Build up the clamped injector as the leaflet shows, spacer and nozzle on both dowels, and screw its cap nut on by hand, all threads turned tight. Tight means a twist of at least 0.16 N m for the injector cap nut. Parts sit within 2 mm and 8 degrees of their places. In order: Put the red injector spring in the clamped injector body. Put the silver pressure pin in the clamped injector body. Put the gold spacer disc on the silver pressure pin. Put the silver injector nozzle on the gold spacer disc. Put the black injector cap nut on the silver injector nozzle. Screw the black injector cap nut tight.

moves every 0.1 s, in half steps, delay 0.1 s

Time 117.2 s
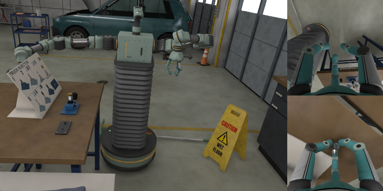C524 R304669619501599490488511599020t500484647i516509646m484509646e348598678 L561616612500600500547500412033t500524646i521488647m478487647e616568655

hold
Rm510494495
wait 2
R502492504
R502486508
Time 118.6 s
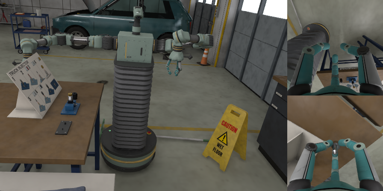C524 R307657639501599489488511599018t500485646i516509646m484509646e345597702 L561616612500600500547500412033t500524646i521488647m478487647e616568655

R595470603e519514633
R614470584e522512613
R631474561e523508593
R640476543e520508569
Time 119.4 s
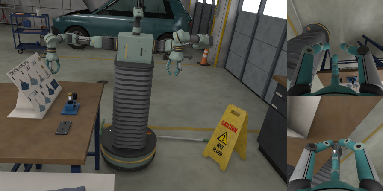C524 R339651659500599489488511599018t500485646i516509646m484509646e351601734 L561616612500600500547500412033t500524646i521488647m478487647e615568655

R640468461500488498500e483496439
R633466445500480500500e476488413
R622464428502470500500e470482387
R612460414502466500500
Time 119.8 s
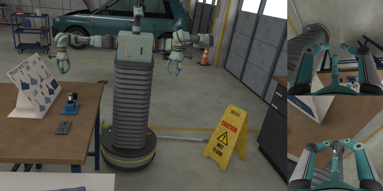C524 R363646652501599489482511598018t500485646i516509646m484509646e349601728 L561616612500600500547500412033t500524646i521488647m478487647e616568654

R601458403500462498500
R593458393500460498500
R582460386500458498500
R576462378500458498500
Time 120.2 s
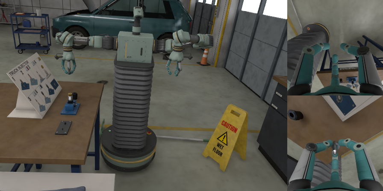C524 R378640637503599490463510592018t500485646i516509646m484509646e345597707 L561616612500600500547500412033t500524646i521488647m478487647e616568655

R568468372500458500500
R561472369500458500500e532466350
R555476365498460500500i491494495
R549480363498462500500
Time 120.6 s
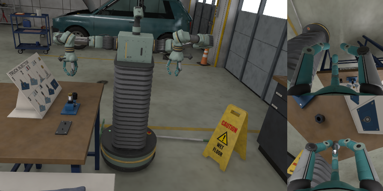C524 R389635617506600492444510582018t500485646i516509646m484509646e347592683 L561616612500600500547500412033t500524646i521488647m478487647e616568655

R545484362498464500500
R541486360498466500500
R537490360498466500500
R533492358498468500500
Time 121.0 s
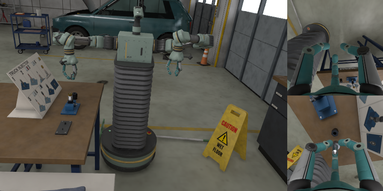C524 R395633595508600494429510570018t500484646i516509646m484509646e355587662 L561616612500600500547500412033t500524646i521488647m478487647e616568655

R529496358498468500500
R525498363498472500500
R520498379498474500500
R517498401498480502500
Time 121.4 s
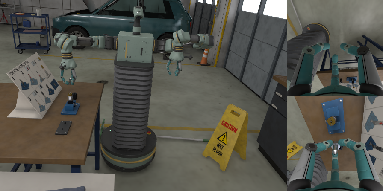C524 R399633576509599495419510558018t500484646i516509646m484509646e368584644 L561616612500600500547500412033t500524646i521488647m478487647e616568655

R511498431498486502500
R506498458498490502500
R503498478
hold
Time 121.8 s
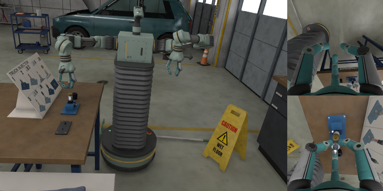C524 R401633562509600496414510550018t500484646i516509646m484509646e378583634 L561616612500600500547500412033t500524646i521488647m478487647e616568655

hold
hold
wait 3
R498498504
hold
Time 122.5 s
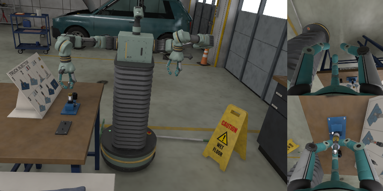C524 R401633561509600495414510549018t500484646i516509646m484509646e380583632 L561616612500600500547500412033t500524646i521488647m478487647e616568655

hold
hold
hold
hold
hold
R500496504
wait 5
Ri490496496m510493495
hold
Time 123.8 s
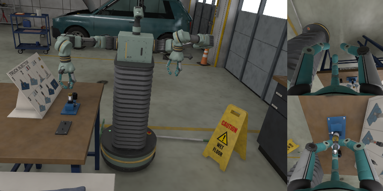C524 R401633561509600495414510549018t500484646i516509646m484509646e380583633 L561616612500600500547500412033t500524646i521488647m478487647e616568655

hold
R502498504
R504500504500502500500
R504504504
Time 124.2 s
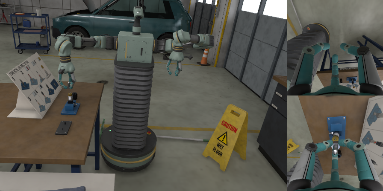C524 R401633561509600495414510549018t500485646i515509646m484508646e380583633 L561616612500600500547500412033t500524646i521488647m478487647e616568655

R504508504500504500500
R504510504i491494495
R504512504
R504512504500502500500
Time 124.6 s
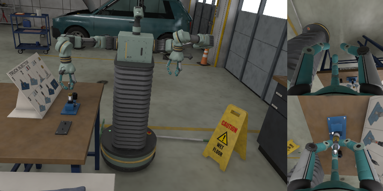C524 R402635561509600495414510550018t500485646i515509646m484508646e379584633 L561616612500600500547500412033t500524646i521488647m478487647e616568655

R502512502
R502512502
R500512502
R500512504
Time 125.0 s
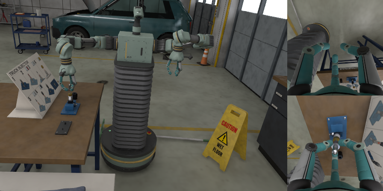C524 R402637561508600495415510551018t500484646i516509646m484508646e379585633 L561616612500600500547500412033t500524646i521488647m478487647e616568655

R500512504
R500510504
R500508502
R502506502
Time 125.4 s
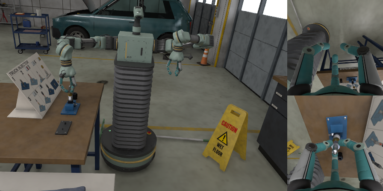C524 R402639561508600495415510552018t500484646i516509646m484508646e379586633 L561616612500600500547500412033t500524646i521488647m478487647e616568655

R502506502
R502504504m511494495
R500504504
R500504504
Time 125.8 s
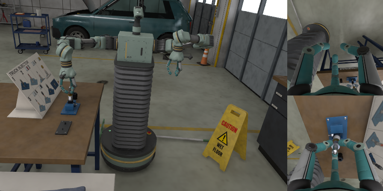C524 R402641561508600495415510551018t500485646i516509646m484509646e379587633 L561616612500600500547500412033t500524646i521488647m478487647e616568655

R500506504
R500506502
R500504502
hold
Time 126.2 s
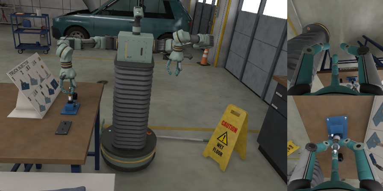C524 R402642561508600495415510551018t500484646i516509646m484509646e379588633 L561616612500600500547500412033t500524646i521488647m478487647e616568655

hold
R500500502t500506498i493496497m509495496
R500498502t500502499i497498499m504498498
R500492502t500499500i501500500m499500500
R500484502t500498500i502501500m498501500
R500464504t500497500i503502500m497502500
R501442510t500496500i503502500m497502500
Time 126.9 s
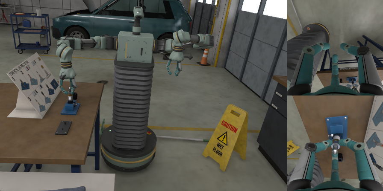C524 R402642561508600495415510552021t500483647i517509646m483509646e379587632 L561616612500600500547500412033t500524646i521488647m478487647e616568655

R498420530t500488500i510506500m491506500
R495416554t500487500m491506500
R490458583t500489500i508505500
R485510605
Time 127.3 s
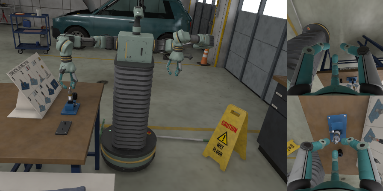C524 R402632564508600495415510551040t500472647i524514646m475514646e377582635 L561616612500600500547500412033t500524646i521488647m478487647e616568655

R484556619504498504500m498501500
R484578623506498508500
R486590623509498512500
R488594615509498512500
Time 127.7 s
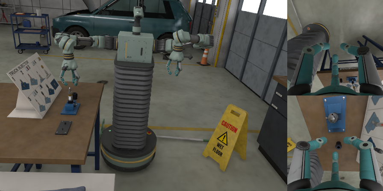C524 R400636580507600496414508551050t500467647i528516646m472516646e366585646 L561616612500600500547500412033t500524646i521488647m478487647e616568655

R491590593507500510500
R495582566504500508500
R498562538
R499542520502500502500
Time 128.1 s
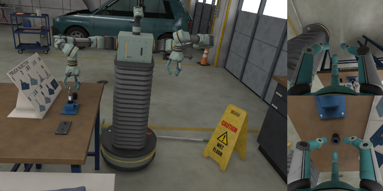C524 R398650596501600499414501551050t500467647i529517646m471516646e359592655 L561616612500600500547500412033t500524646i521488647m478487647e616568655

R500522508
R500510504
hold
hold
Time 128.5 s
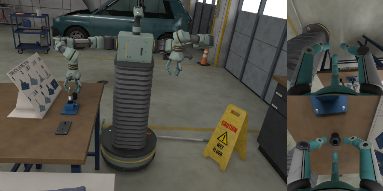C524 R397656598500600500414500551050t500467647i529517646m471516646e358594656 L561616612500600500547500412033t500524646i521488647m478487647e616568655

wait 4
R500504502500496500500t500502500i499499500m502499500
R500514502500490500500t500505499i495497499m506497499
R500524502500486500500t500501500i499500500m501499500
R500530502500486500500t500504499i495497499m505497499
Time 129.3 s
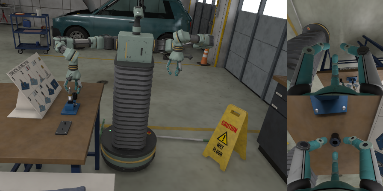C524 R397657598500600500413500549047t500469647i527516646m473516646e358594656 L561616612500600500547500412033t500524646i521488647m478487647e616568655

R500528502t500500501i500500501m499500501
R500524502498494500500t500503499i497498499m503498499
R502516502t500499501i501501501m498501501
R502510502t500499500m499501500
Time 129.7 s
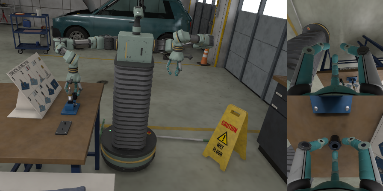C524 R397662598500600500410500544041t500471646i525514646m475514646e358596656 L561616612500600500547500412033t500524646i521488647m478487647e616568655

R500504502500500500500
hold
hold
hold
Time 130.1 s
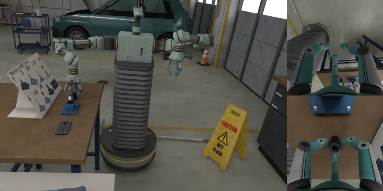C524 R397663598500600500410500544043t500470647i525515647m474515646e358597656 L561616612500600500547500412033t500524646i521488647m478487647e616568655

Rt500505500i496497500m504498500
hold
R502496502t500505500i496497500m504498500
Rt500505500i496497500m504498500
Rt500505500i496498500m504498500
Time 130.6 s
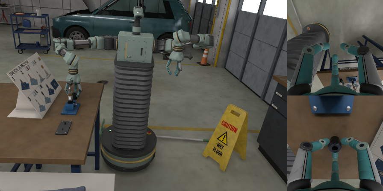C524 R397664598500600500410500544035t500475647i522513647m478513646e358597656 L561616612500600500547500412033t500524646i521488647m478487647e616568655

Rt500505500i495498500m504498500
Rt500499500i499500500m504497500
Rt500505498i494496497m505496497
Rt500510496i488493494m511493494
